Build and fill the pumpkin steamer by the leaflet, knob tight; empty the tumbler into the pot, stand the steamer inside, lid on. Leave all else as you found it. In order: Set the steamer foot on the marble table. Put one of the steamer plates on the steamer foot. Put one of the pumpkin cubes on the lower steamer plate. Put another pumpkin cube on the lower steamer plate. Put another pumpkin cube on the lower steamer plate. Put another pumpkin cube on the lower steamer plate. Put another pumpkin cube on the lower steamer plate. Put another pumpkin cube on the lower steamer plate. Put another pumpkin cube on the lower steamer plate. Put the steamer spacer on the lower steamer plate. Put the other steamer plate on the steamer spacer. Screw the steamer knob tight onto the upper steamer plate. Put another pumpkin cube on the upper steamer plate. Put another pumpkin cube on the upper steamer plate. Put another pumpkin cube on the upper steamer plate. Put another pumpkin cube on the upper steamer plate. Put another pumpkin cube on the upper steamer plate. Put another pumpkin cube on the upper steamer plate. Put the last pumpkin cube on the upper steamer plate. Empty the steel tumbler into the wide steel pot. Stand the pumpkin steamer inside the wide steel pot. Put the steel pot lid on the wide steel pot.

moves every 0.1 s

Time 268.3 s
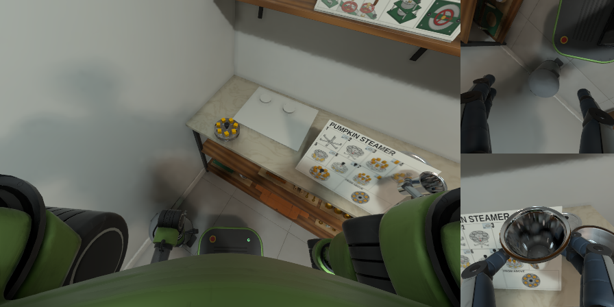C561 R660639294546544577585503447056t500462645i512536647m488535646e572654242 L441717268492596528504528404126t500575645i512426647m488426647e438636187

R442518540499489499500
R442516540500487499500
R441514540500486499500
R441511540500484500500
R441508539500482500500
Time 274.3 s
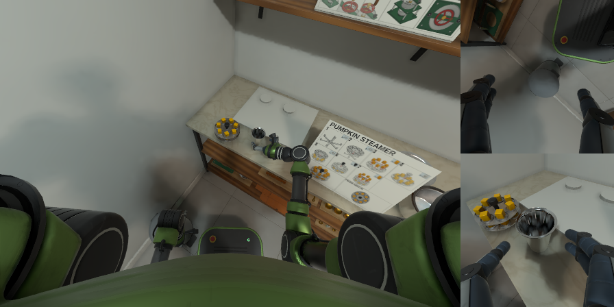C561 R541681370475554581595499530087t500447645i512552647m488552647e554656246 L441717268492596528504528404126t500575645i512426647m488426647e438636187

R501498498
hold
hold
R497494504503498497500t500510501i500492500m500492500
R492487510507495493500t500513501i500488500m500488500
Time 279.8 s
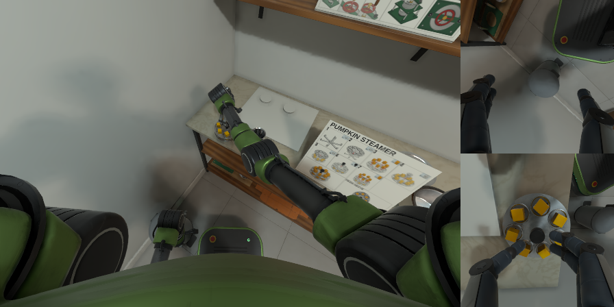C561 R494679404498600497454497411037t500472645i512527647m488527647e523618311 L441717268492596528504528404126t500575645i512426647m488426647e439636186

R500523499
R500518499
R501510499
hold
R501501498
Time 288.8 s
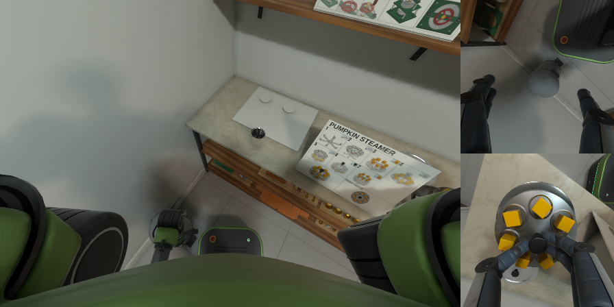C561 R722659283496600500400496496019t500481644i512517646m488517647e624620261 L441717268492596528504528404126t500575645i512426647m488426647e438636187

hold
hold
R498504500
R498513500
R498525500
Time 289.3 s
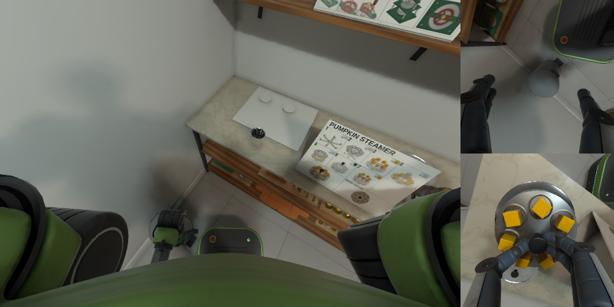C561 R722661283496600500400496496019t500481644i512517646m488517647e624621261 L441717268492596528504528404126t500575645i512426647m488426647e438636187

R498532500
R498537500
R498539500
R498538499t500528487i500475487
R498535499
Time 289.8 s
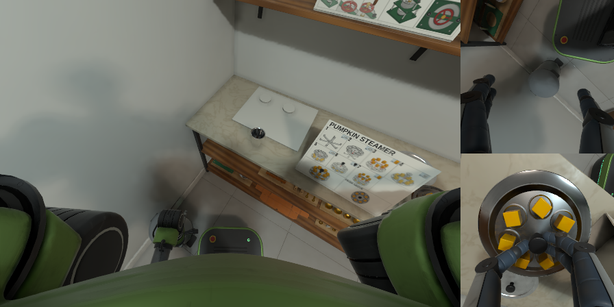C561 R721677283496600500400496496019t500481644i512517646m488517647e622622261 L441717268492596528504528404126t500575645i512426647m488426647e438636187

R499527499
R499517499
R499508500
hold
hold
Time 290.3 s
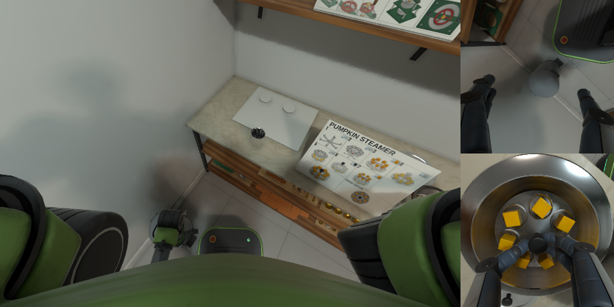C561 R721685283496600500400496496019t500481645i512516646m488517647e622622261 L441717268492596528504528404126t500575645i512426647m488426647e438636187

hold
hold
R499498499t500515495i500487495m500486495
Rt500501500i500499500m500499500
Rt500499500i500501500m500501500
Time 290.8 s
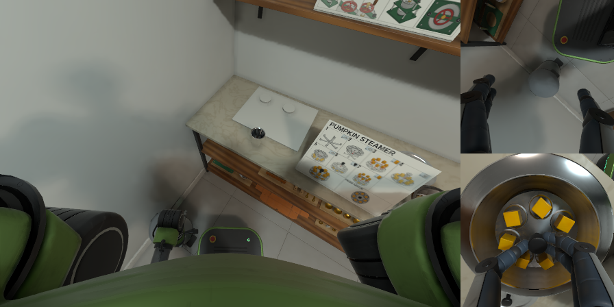C561 R722686283496600500400496496020t500479645i512517646m488517647e622622261 L441717268492596528504528404126t500575645i512426647m488426647e438636187

Rt500498500i500503500m500503500
Rt500497499i500503499m500503499
Rt500493499i500508499m500509499
Rt500494500i500507500
Rt500497501m500505500
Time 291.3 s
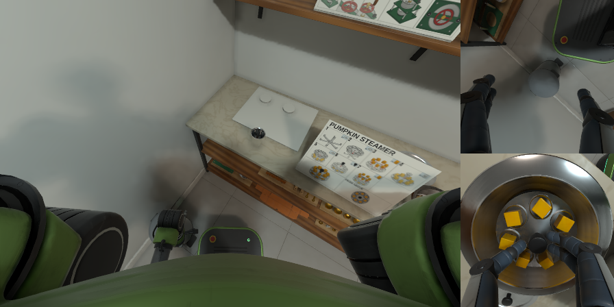C561 R722685283497600500400497496035t500473645i512524646m488525646e623622261 L441717268492596528504528404126t500575645i512426647m488426647e438636187

hold
hold
R499496500
R499491500
R499483499
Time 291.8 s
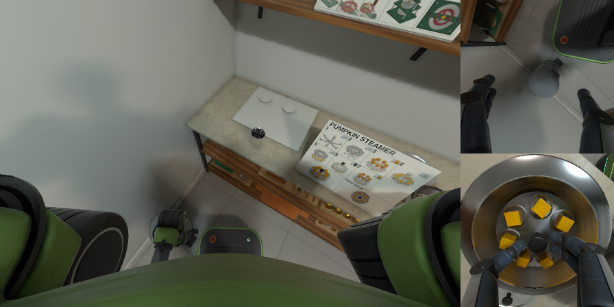C561 R722685283496600500400496496037t500472646i512526646m488527647e623622261 L441717268492596528504528404126t500575645i512426647m488426647e438636187

R499476499
R499474499
R499478500
R498484500
hold
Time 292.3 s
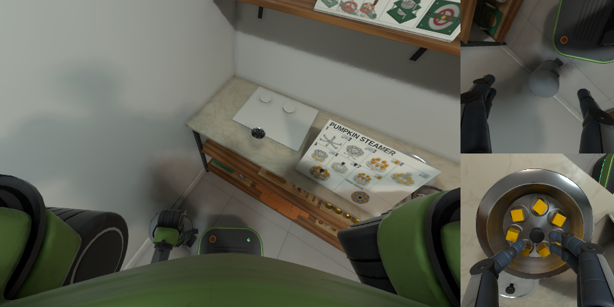C561 R722676283497600500400497496037t500472646i512526646m488527647e622623261 L441717268492596528504528404126t500575645i512426647m488426647e438636187

hold
hold
hold
B500498499
B501492496
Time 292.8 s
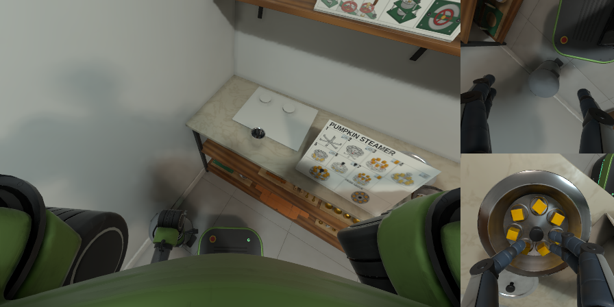C561 R722675283496600500400496496037t500472646i512526646m488527647e623623261 L441717268492596528504528404126t500575645i512426647m488426647e438636187

B503483493
B504474489
B505466485
B505459482
B506452479
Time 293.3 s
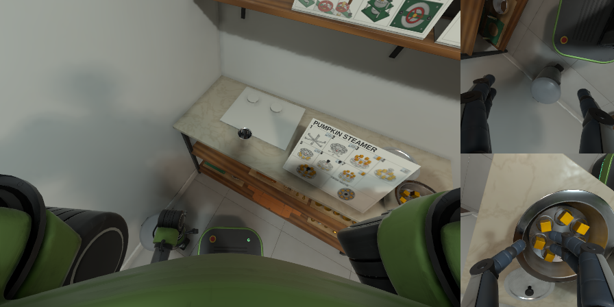C561 R722675283497600500400497496037t500472646i512526646m488527647e623622260 L441717268492596528504528404126t500575645i512426647m488426647e438636187

B507447477
B508443475
B508441474
B508439473
B508439473
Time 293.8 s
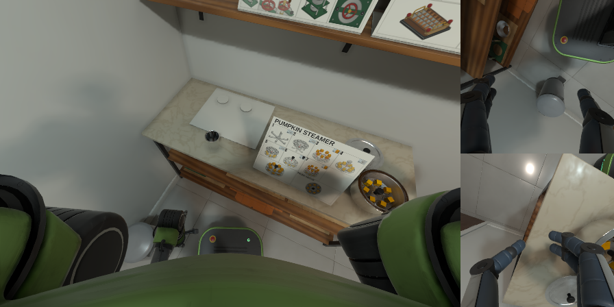C561 R722675283496600500400496496037t500472646i512526646m488527647e623622260 L441717268492596528504528404126t500575645i512426647m488426647e438636187

B507440473
B507443474
B507447476
B506452479
B505459482
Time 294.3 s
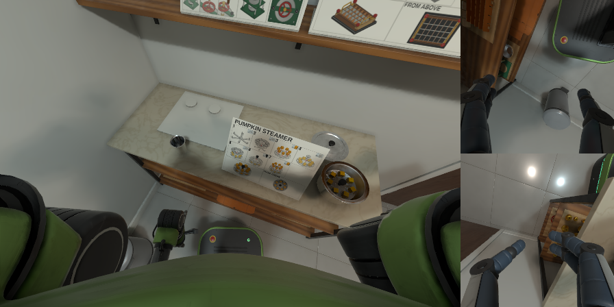C561 R721676283496600500400496496037t500472646i512526646m488527647e621623260 L440717268491596528504528404126t500575645i512426647m488426647e437636187

B505466485
B504474488
B503482492
B501492496
hold
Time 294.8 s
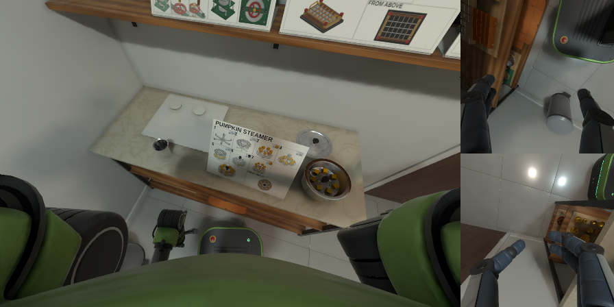C561 R721676283496600500400496496037t500472646i512526646m488527647e621623260 L440717268491596528504528404126t500575645i512426647m488426647e437636187

hold
hold
R501500499
hold
hold
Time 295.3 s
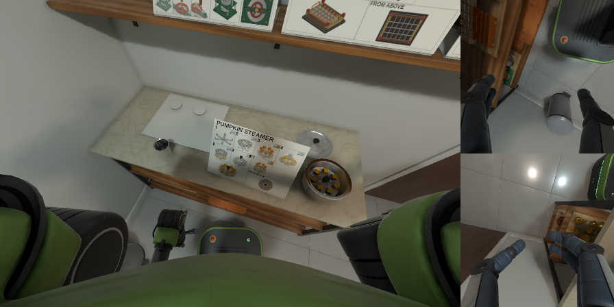C561 R722675283496600500400496496037t500472646i512526646m488527647e623622261 L441717268492596528504528404126t500575645i512426647m488426647e438636187

hold
hold
hold
hold
L499500500
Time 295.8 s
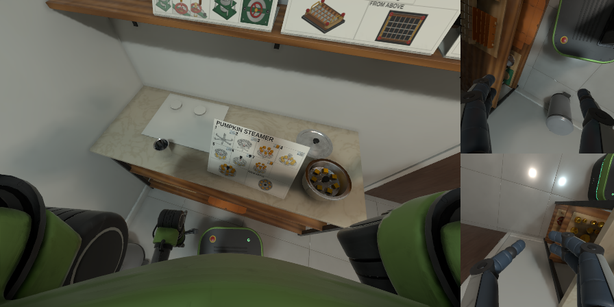C561 R722675283496600500400496496037t500472646i512526646m488527647e623623261 L441717268492596528504528404126t500575645i512426647m488426647e438636187

hold
Rt500498500i500502500m500502500
R497500505502502501500t500496500i500504500m500504500
R494503512506505502500
R490507525511511504500m500502500
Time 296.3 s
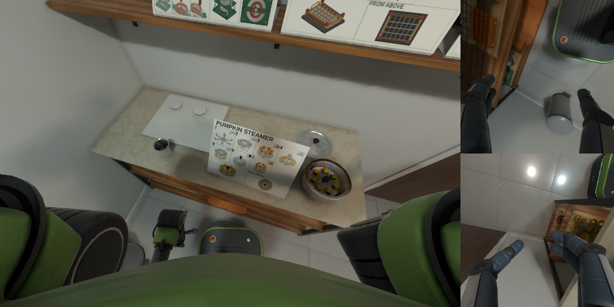C561 R721676285496600502400496498043t500469646i512529646m488530647e623622261 L441717268492596528504528404126t500575645i512426647m488426647e438636187

R486510537517517506500
R482512548521523508500
R479513556525528510500
R479512560526531512500
R480510560526533513500
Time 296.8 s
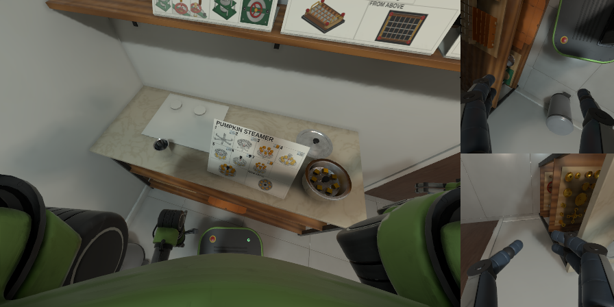C561 R715681305490594533405481526044t500468646i512530646m488530647e621623264 L441717268492596528504528404126t500575645i512426647m488426647e438636187

R482508558525534514500
R484507555524534515500
R485506553523535516500
R486506550522535516500
R486506547521536517500
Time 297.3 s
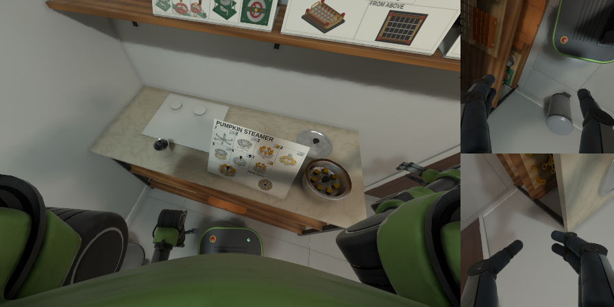C561 R708684329497575566433449555044t500468646i512530646m488530647e619624269 L441717268492596528504528404126t500575645i512426647m488426647e438636187

R487507544519536517500
R487507541518537518500
R487508539516537518500
R486508536515538519500
R486508534514538519500
